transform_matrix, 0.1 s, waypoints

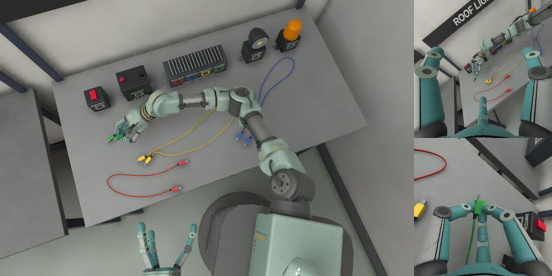R 644 -341 87, 69 42 -59, 57 -82 8, 7, tips 0 -23 146, 5 2 146, -5 2 146. L 368 -41 362, 24 -95 -20, -97 -24 -1, 142, tips 0 82 147, 71 -41 147, -71 -41 147. Base. Camera 275 -114 1129, 3 -25 -97, -98 -19 2
right matrix: 0.452 0.570 0.687 0.644 0.389 -0.818 0.423 -0.341 0.803 0.076 -0.591 0.087; gripper: 0.007; thumb: 0.000 -0.023 0.146; index: 0.005 0.002 0.146; middle: -0.005 0.002 0.146
left matrix: 0.041 -0.971 0.236 0.368 -0.192 -0.239 -0.952 -0.041 0.980 -0.007 -0.196 0.362; gripper: 0.142; thumb: 0.000 0.082 0.147; index: 0.071 -0.041 0.147; middle: -0.071 -0.041 0.147
base: 0.000 0.000 0.000

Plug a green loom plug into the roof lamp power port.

right matrix: 0.473 0.489 0.733 0.615 0.187 -0.869 0.459 -0.360 0.861 -0.080 -0.502 0.105; gripper: 0.016; thumb: 0.000 -0.007 0.138; index: -0.017 -0.010 0.128; middle: 0.018 -0.011 0.129
left matrix: 0.040 -0.971 0.237 0.368 -0.192 -0.240 -0.952 -0.042 0.981 -0.007 -0.196 0.362
